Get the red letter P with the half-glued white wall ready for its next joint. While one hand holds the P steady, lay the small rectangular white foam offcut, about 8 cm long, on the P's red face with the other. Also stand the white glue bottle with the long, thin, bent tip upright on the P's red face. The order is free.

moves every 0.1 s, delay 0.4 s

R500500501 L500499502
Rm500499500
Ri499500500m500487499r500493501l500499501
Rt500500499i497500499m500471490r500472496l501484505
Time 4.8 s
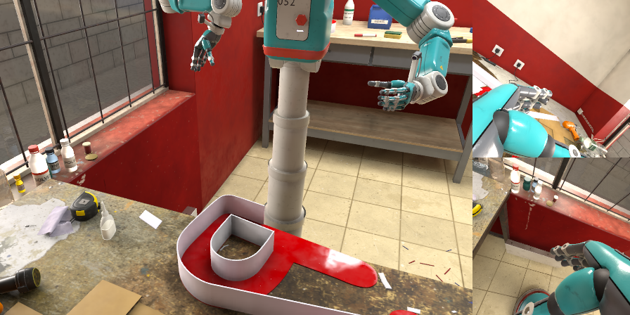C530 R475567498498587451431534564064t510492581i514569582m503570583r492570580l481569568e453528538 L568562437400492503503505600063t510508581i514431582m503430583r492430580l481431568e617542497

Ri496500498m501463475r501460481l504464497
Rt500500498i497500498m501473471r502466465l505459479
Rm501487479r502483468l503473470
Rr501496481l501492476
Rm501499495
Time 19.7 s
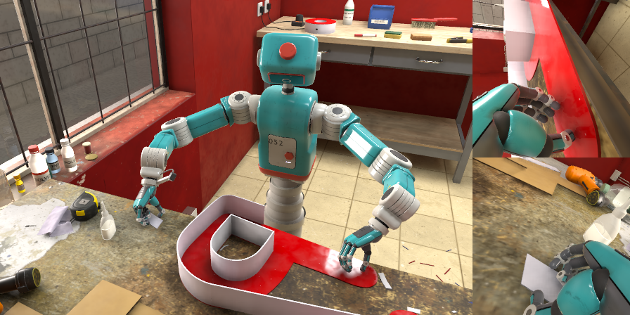C530 R445650439536588468433500425018t511510572i511545572m504529549r494527544l486526539e452625518 L559647398493588453600505496023t510486582i514453583m503453582r492453580l482451572e596623461

hold
Rm500500498r500500498l500500499
R501497501 Lt500499500
R501489501
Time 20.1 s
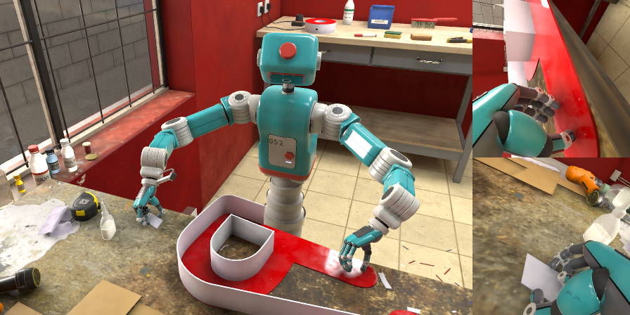C530 R445650439536588468433500425017t512510572i511546573m504529546r494526541l486526537e452625518 L559647398493588453600505496023t510486582i514453583m503453582r492453580l482451572e596623461

R501475501t500505499m500500499r500501499l500501499
R501460501t500503499i500496498
R508454499500499500500r500501500l500501500 Li500499499
R521456495500498500500m500500501r500500501l500500501
R534466491500497500500
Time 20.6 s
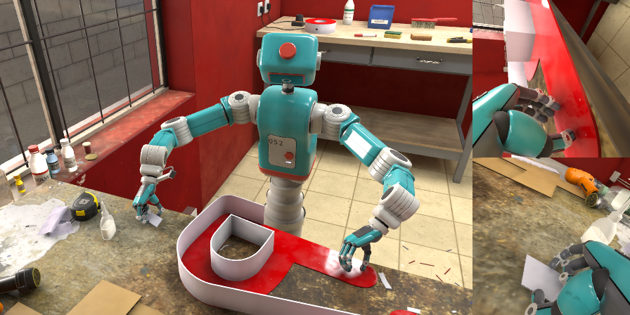C530 R445647439536588468433500425017t511511572i511546573m504529544r494526539l486526535e452625517 L559646398493588453600505496023t510485582i514453583m503453582r492453580l482451572e596623461

R545482488500496500500
R551493486500495500500 Lt500501500
R553498485500495500500
R553499485500495500500
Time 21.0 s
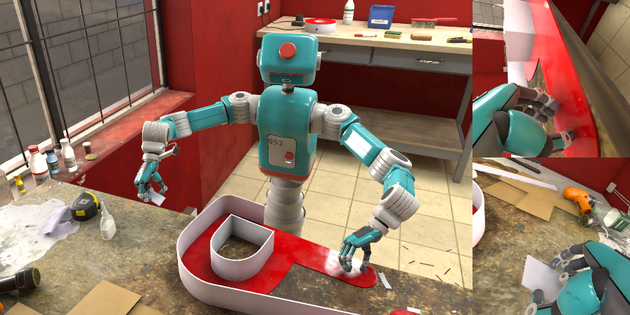C530 R450629437536588469435500424017t511511572i511546573m504529544r494527539l486527535e452618514 L559647398494588453600505496022t510485582i514453582m503453582r492453580l482451572e596623461

R553499486500495500500 L500502502i501500501
R553499486499495499500 Lt501497500i500501500
R552499485499495499500 L500501502t501491499i500503500m500502500
R552499485500495500500 Lt501491498
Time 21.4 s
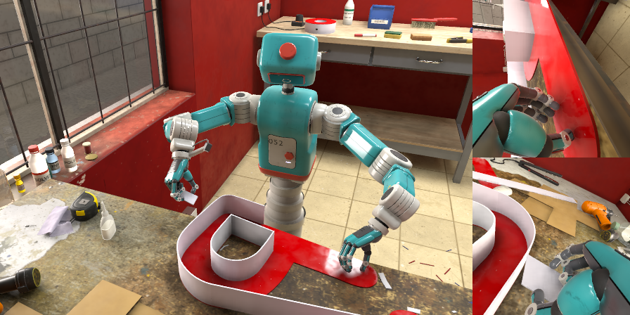C530 R472626431538588471440500420017t511511572i511546573m504529544r494527539l486527536e457616506 L559647398494588453600505496022t509485582i514452582m503453582r492453580l482451572e596623461

R552499485500495500500 Li500504500
R552499486500495500500t501504499i500496499 L501501501t500507501i501500500m500499500
R552499486500495500500
R552500486500495500500
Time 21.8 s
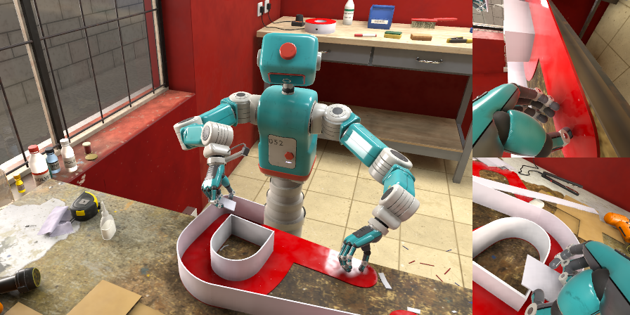C530 R494626425541587474446500416017t511511572i511546573m504529544r494527539l486527536e466615496 L559647398493588453600505496018t510481581i513453582m503454582r492453580l482451572e596623461

R551503486500495500500 L500501502i501500501
R544510488499495500500e541491491
R532521492e530498496 Lt501502501
R518530496500499499500e518506499
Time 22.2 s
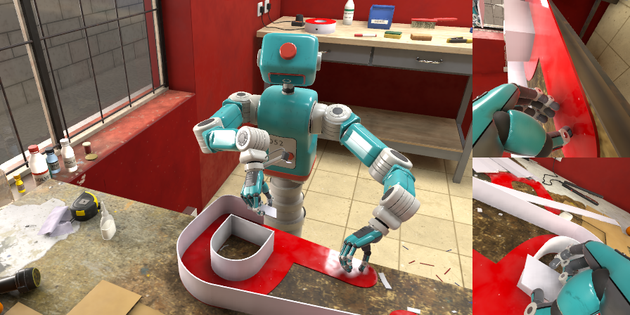C530 R516626418542588477452500412017t511511572i511546573m504529544r494527539l486527536e480612487 L559647398493588453600505496020t510483582i514453582m503453582r492453580l482451572e596623461

R507537500e508512499
R501535502e502515500
R499529502e502514500
R499521503 L500501502t501500500i501500500
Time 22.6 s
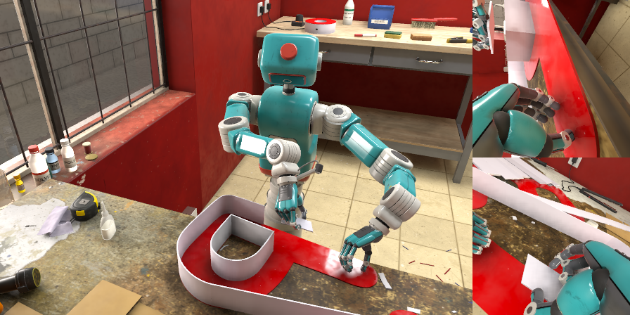C530 R533632413543588479457500410017t512511572i511546573m504529544r494527539l486527536e497609483 L559647398493588453600506496023t510485582i514453583m503453582r492453580l482451572e596623461

R499514503 Lt501500499
R499508503
R499503502
Rt500502500i500498500
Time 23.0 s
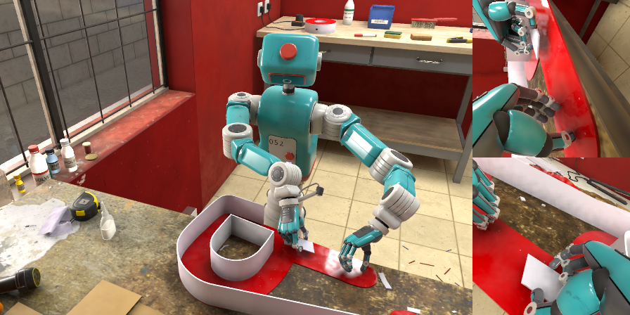C530 R534646412544588480457500410017t512511572i511546573m504529544r494527539l486527536e498614483 L559647398493588453600505496023t510486583i514453583m503453582r492453580l482451572e596623461

Rt499500500i500500501
Rt500498500i500502501
Rt499496500i499505501 Li501501499
Rt498492500i499511500m500500501r500500501l500500501
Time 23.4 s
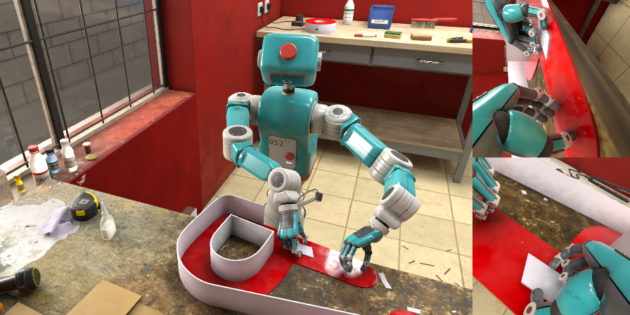C530 R534649412544588479457500410017t512511572i511546573m504529544r494527539l486527536e498616483 L559647398493588453600505496023t510485582i514453583m503453582r492453580l482451572e596623461

Rt497493500i499513500m500500503l500499502
Rt497494500i498512500m500500503r500500501l500499502 Lt499500501
Rt497496499i499508499m500500503r500500503l500499502 L500501502
Rt497499500i499503500m500500502l501500502 Li500500501
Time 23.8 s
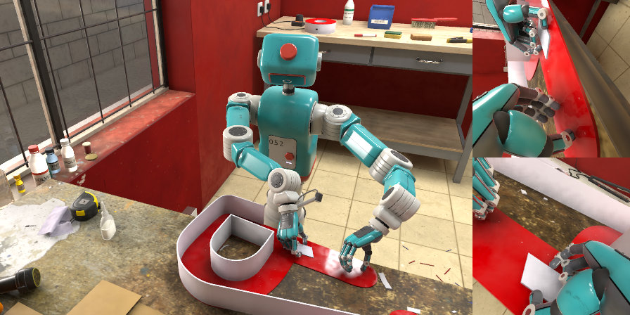C530 R534649412544588480457500410020t512509572i511547573m504529544r494527539l486527536e498616483 L559647398493588453600505496023t510486582i514453583m503453582r492453580l482451572e596623461

Rt498504500i500495500
Rt499507500i501491500m500500498r500500499l500501499 Lt501500500
Ri501491500l500500498
Rt499506500i501494500 L499502502
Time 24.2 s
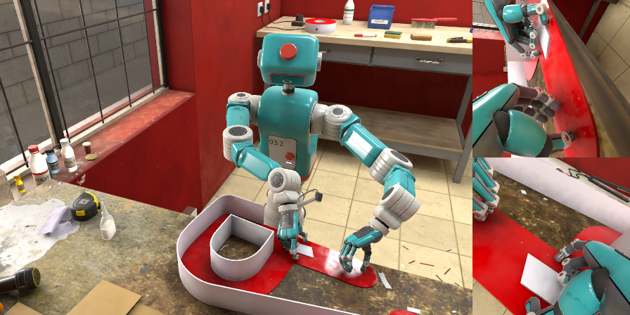C530 R534649412544587480457500410031t511503572i510559572m504529548r494527542l485526538e498616483 L559647398493588453600505496022t509485582i514453582m503453582r492453580l482451572e596623461

Rt499499500i500504501m500500502r500500501l500500501
Rt498497500i499505501l500500501
R498493503t497492500i499510501 L500495501
R497482504499501500500t497491500i499510501r500500501l500500501 L500484501
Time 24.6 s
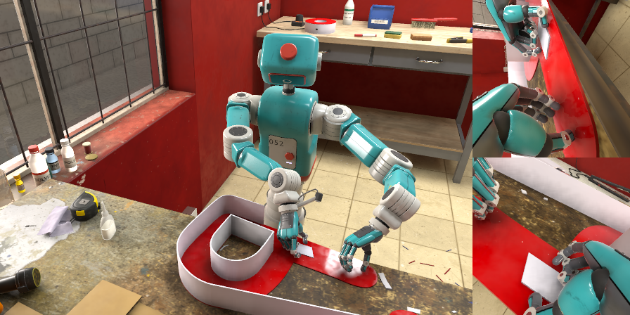C530 R534649413544587480457500410023t512508572i511551572m504529546r494527542l486526538e498616483 L559647398493588453600505496022t509485582i514453583m503453582r492453580l482451572e596623461

R494468505498502500500t499493501i500509502 L503473505t501503500i500497500m500497500r500497500l500497500
R490456507498504500500t501496502i500504502 L509470511t500503500
R482456509498506499500t502497504i500502503 L515473516t500507500i500493500m500493500r500493500l500494500
R473465512497509498500t501498503 L519478518
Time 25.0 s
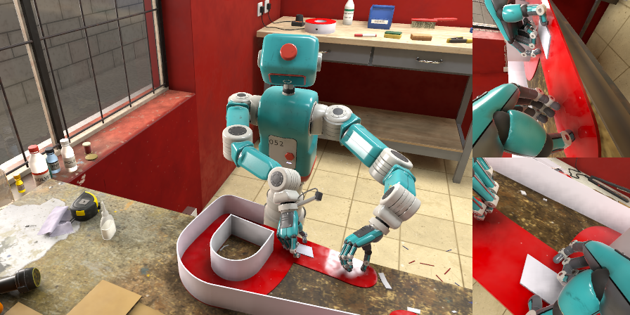C530 R534648412544588480457500410030t510504572i510558573m504529549r494527543l486526538e498616483 L559646397494588453600505496023t510485582i514453583m503453582r492453580l482451572e596623461

R463478515495513497500i500501502 L521482519t500508500i500492500m500492500r500492500l500492500
R456489517495515497500 L522484519
R452496518495516497500t499499501i500501501 L523484519t500508500i500492500m500492500r500492500l500493499
R450499518494517497500 L523484519l500496498
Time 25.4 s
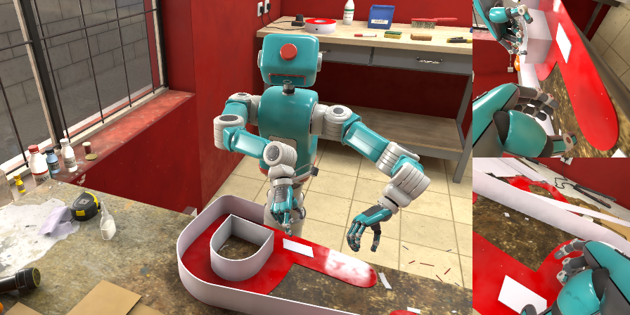C530 R528631414543587474451498413039t510498575i510564576m504529549r494527543l486526539e492608484 L564634401494588453600505496032t510490582i514448583m503448582r492448580l482447572e599619462

R450500519494517497500t500498501i500501501 L522484519t500509499i500492499m500492500r500492500l500494497
R450500519495516497500 L522484519m500494500
R450499518495516497500t500499501i500501501 L521485518t500507499i500494499m500493500r500493500l500493497
R451499517494516498500 L518488516
